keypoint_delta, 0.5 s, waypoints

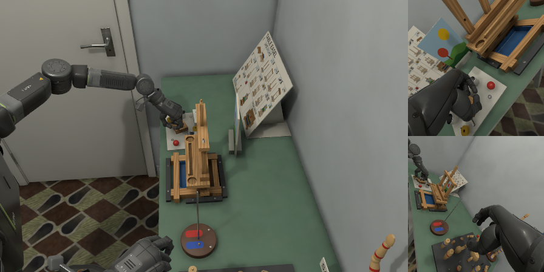R -108 711 331, 28 91 32, 60 -42 68, 46, tips 15 16 124, 24 77 125, 6 77 125, -10 40 66, -21 39 59. L -130 962 1009, 0 100 1, -97 0 26, 0, tips 17 -37 106, 19 -55 108, 6 -43 71, -10 -41 63, -21 -40 57. Base. Camera 1021, 0 71 71, 100 0 0

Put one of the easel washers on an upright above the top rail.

R500500500503498503497502497t500500500i500500500m500500500r500500500l500500500 L501497500488499503509499497t500509500i499489500m500500503r500500503l500500503
